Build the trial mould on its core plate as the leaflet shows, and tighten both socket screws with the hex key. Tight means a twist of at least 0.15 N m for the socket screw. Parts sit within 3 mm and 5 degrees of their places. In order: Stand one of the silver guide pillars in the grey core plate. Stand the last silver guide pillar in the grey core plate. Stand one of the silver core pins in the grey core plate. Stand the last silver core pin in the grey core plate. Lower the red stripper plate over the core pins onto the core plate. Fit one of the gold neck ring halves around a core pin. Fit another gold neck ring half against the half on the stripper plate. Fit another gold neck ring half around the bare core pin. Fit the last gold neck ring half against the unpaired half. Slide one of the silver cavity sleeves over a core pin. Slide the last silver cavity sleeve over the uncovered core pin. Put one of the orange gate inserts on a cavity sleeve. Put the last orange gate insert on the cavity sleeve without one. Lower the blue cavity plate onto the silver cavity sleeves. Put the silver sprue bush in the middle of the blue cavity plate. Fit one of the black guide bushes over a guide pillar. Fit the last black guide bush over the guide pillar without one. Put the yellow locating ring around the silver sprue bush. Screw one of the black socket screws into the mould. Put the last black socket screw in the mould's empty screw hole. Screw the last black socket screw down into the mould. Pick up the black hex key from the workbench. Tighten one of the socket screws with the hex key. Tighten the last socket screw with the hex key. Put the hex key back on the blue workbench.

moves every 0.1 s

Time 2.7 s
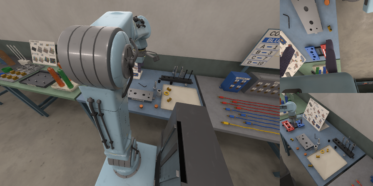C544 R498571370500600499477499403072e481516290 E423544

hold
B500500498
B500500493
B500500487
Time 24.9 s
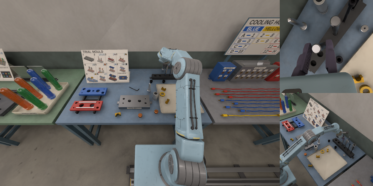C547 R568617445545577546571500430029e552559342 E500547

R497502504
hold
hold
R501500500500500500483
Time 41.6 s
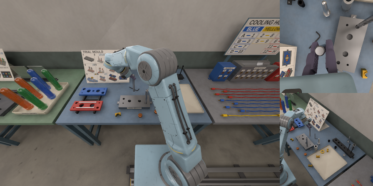C547 R487604381559577522534500406015e510537313 E500547

R447505463500507499500
R455507468500506499500
R466509476500505499500
R482507487500503500500e490508502
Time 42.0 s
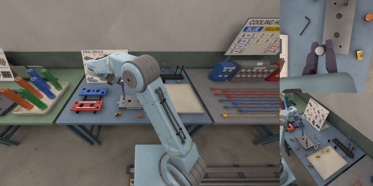C547 R469607368562577517526500404015e498541310 E500547

R493503495e498503503
hold
hold
hold
R500501500
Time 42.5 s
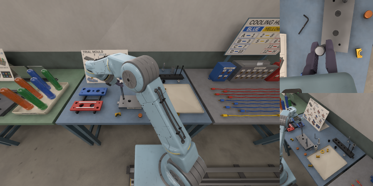C547 R469608368562577517526500403015e498542311 E500547

R500503501
R500504501500501499500
R500505501
R500505500
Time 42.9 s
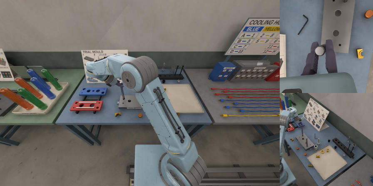C547 R469610368563576516525500403015e497543312 E500547

R500505500
R500505500
R500505500
R500505500
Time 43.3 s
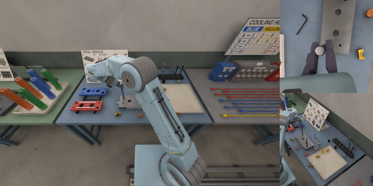C547 R469612368563576516525500403015e497544313 E500547

R500505500
R500505500
R500505500
R500505500
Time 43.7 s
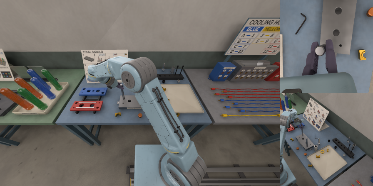C547 R469615368563576516525500403015e497545313 E500547

R500505500
R500505499
R500505499
hold
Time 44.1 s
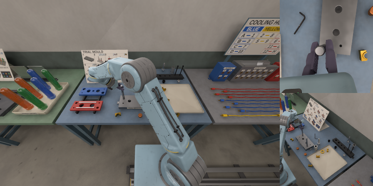C547 R469617368562576516525500403015e496545314 E500547

hold
R500499500
hold
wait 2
R500500500500500500514
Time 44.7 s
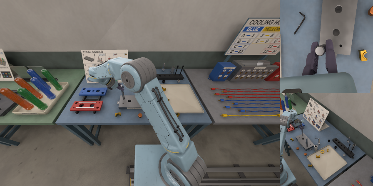C547 R469617368562576516525500403016e496545314 E500547

R500500500500500500509
hold
hold
hold
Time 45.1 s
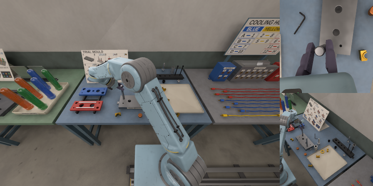C547 R469617368562576516525500403024e496545314 E500547

hold
R500500499
R500500498
R500495497
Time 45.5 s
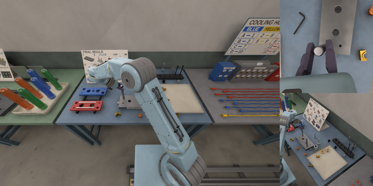C547 R469617368562576516525500403024e496545314 E500547

R501482498
R501468499
R501458500501501501500
R507458504502504503500
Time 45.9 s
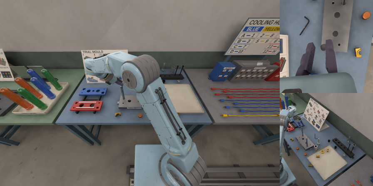C547 R469602368562577516524501403024e498541310 E500547

R520463510505509509500
R531474515507515515509
R537484518507519518500
R537493519507520518500
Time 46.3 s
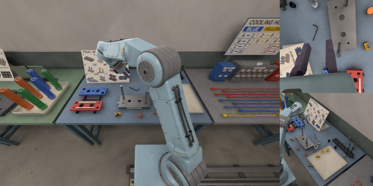C547 R483592374547588512499514401033e511534308 E500547

R537499519506521518500
R538504518505522518500
R537509519503522518500
R537514519502522517500
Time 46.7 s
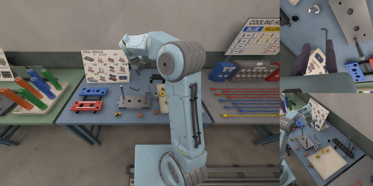C547 R500595382524597506462515409033e525530309 E500547

R536520518501522516500
R534527517500521515500
R531537516499519513500
R523541512498514510500
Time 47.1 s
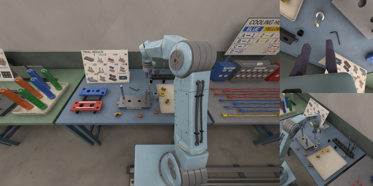C547 R514609389504600501434504425033e535531314 E500547

R513539507499509506500
R506530503500504503500
R501514500
hold
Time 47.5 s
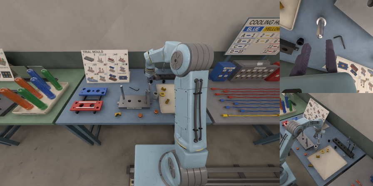C547 R516619391500600500430500429033e538534319 E500547

R500500500
hold
R500503501
R500511501
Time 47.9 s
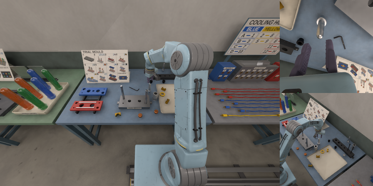C547 R516620391500600500430500428033e537535319 E500547

R500520501
R501524501
R501523501
R500521500
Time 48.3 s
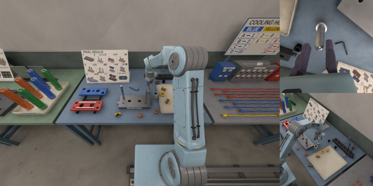C547 R517630391500600500430500428033e537537323 E500547

R500517500
R500513500
R501510500500500500488
R502505502
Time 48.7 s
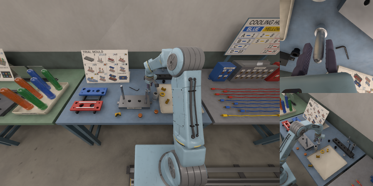C547 R517635391500600500430500428026e537540325 E500547

R503501504
hold
hold
R500500500500500500479
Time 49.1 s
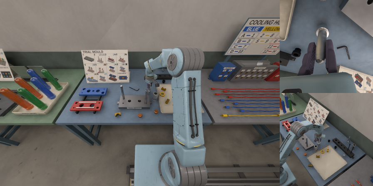C547 R517635392500600500430500428020e537540326 E500547

hold
hold
hold
hold
hold
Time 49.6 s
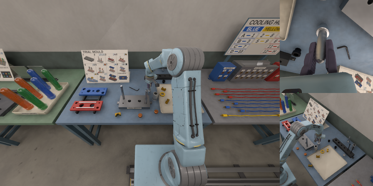C547 R517635392500600500430500428018e537540326 E500547

R499490498
R497479495
R490470485
R481469473
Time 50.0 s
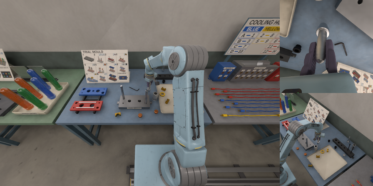C547 R515628389500600500430500428018e537536321 E500547

R473475462
R469485457500501500500
R469495456
R472501460
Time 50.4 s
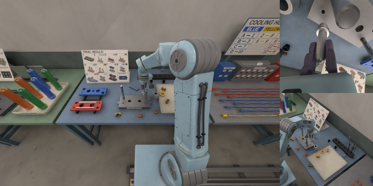C547 R503621372500600500429500429018e533528308 E500547

R479507470
R487509481
R495506492
hold
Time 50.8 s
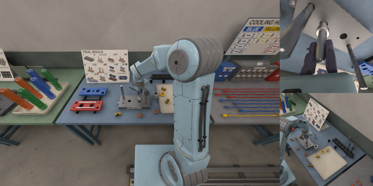C547 R496624362500600500429500429018e530526304 E500547

hold
hold
R500501500
R499503500500501499500
R499504501
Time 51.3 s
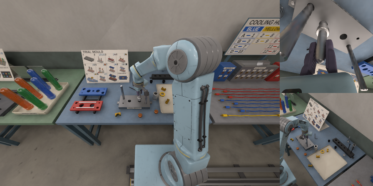C547 R496625362500600500429500430018e530527304 E500547

R500505501
R501505500501500500500
R500504500
R500504500
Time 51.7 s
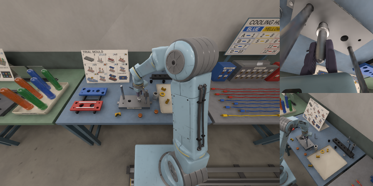C547 R496628362501600501429501430018e529527306 E500547

R500505500
R500505500
R500505500
R500505500
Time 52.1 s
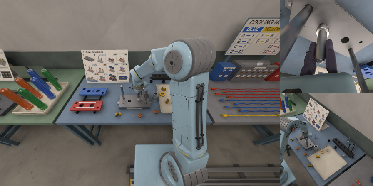C547 R496630362501600501429501430018e529528307 E500547

R500505500
R500504500
R500504500
R500505500
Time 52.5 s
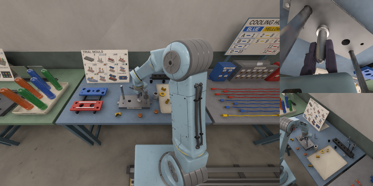C547 R496633363501600501429501430018e528529308 E500547

hold
hold
R500499500
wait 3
R500500500500500500515
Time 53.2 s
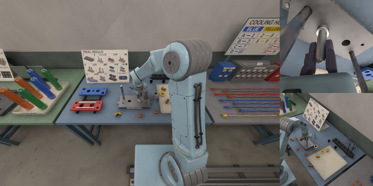C547 R496633362501600501429501430018e528529308 E500547

R500500500500500500509
hold
hold
R500500500
R499500499
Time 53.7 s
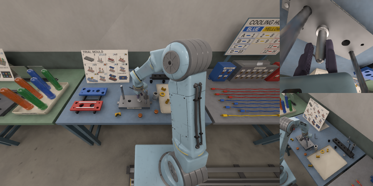C547 R496633362501600501429501430028e528529309 E500547

R498497498
R498483498
R499468499
R500458500
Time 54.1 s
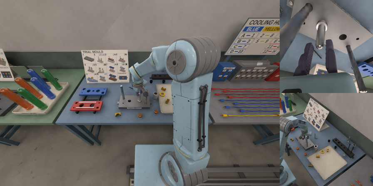C547 R495623362501600501429501430028e529527304 E500547

R501457503500499499500
R507465510502495498500
R514474521505489497506
R522486533508482495500
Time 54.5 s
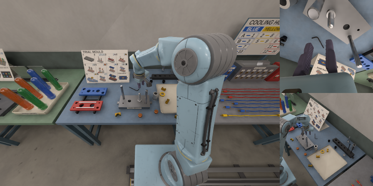C547 R500609369504600507438508422032e532524299 E500547

R527493541511478493500
R529497545511477492500
R530498545511476491500
R530500546511476489500
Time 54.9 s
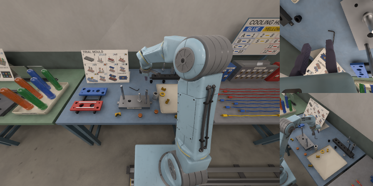C547 R513608388511596525471527408034e535526304 E500547

R530500545511476488500
R530501546510477486500
R530501545509478486500
R529502545509478485500
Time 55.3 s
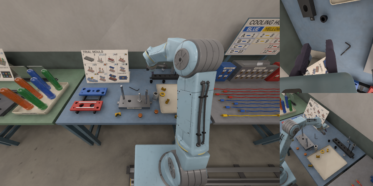C547 R526608407518589542511541409034e538530312 E500547

R530503545509479484500
R530504546509479482500
R529504545508480481500
R529505545508481481500
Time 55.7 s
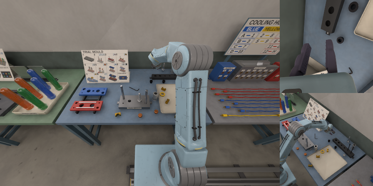C547 R539609427525577559549543424034e540536322 E500547

R530507545507481480500
R530508544507482479500
R529509544507483478500
R527512544506485478500
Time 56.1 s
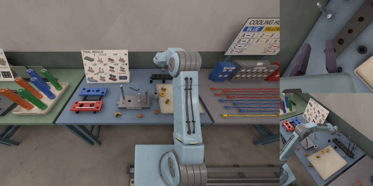C547 R552613446530562572578528444034e541546333 E500547

R528516545506486477500
R527521542506487478500
R524525537505488479500
R516529527503492485500
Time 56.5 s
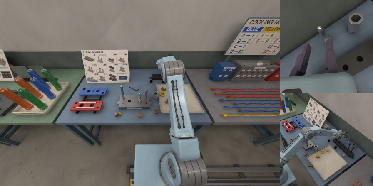C547 R564623463534547582592504460034e537563345 E500547

R507526516502495492500
R502516507501498496500
R500506502
hold
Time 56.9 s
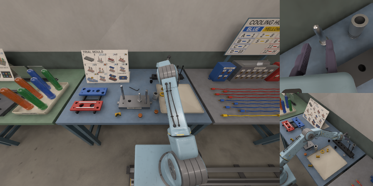C547 R565628465534544583593499463034e534572350 E500547

hold
R503506510
R505510520501499500500
R507513524
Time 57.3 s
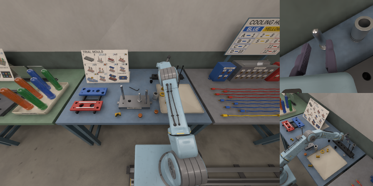C547 R567631471533544584593500463034e537577352 E500547

R507510522
R507508518
R505506513500500501487
R501502507
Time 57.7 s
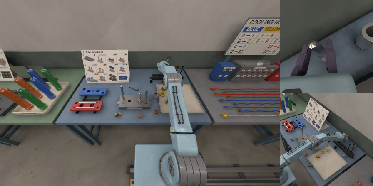C547 R569635478533544583593501463027e546588357 E500547

R497500504
hold
R499501500
hold
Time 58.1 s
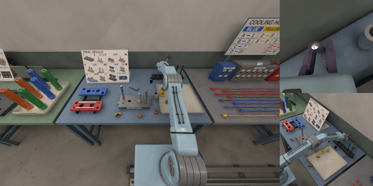C547 R568635478533544584593501463021e547590357 E500547

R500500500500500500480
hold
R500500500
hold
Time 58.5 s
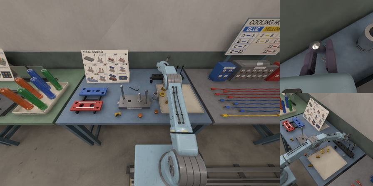C547 R568635478533544584593500463019e547590357 E500547

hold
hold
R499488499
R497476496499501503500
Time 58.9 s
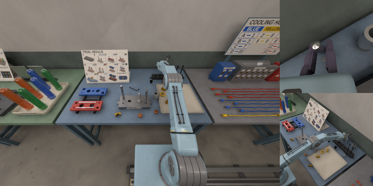C547 R568632478533544583593501463019e547589356 E500547

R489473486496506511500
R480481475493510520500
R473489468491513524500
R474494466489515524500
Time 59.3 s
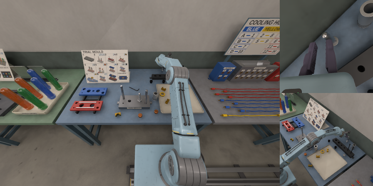C547 R559624467530562573582522447019e548574351 E500547

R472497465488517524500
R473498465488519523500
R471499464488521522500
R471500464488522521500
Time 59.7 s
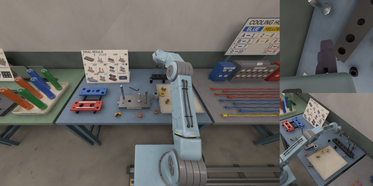C547 R547623452524581553553535423000e546564346 E500547

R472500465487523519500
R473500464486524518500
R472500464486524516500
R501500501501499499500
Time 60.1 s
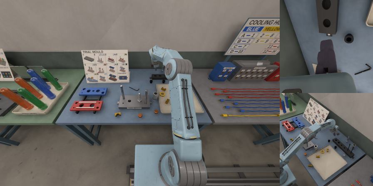C547 R536622439517593532519529406000e542559343 E500547

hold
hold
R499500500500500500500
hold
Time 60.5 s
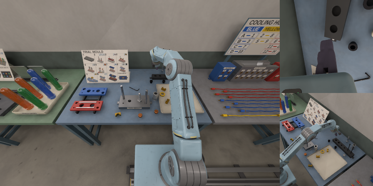C547 R540622443519590539530532410000e543560344 E500547

R502501501500500500533
R504496503502497498500
R508492508504492494500
R515491513507487489500
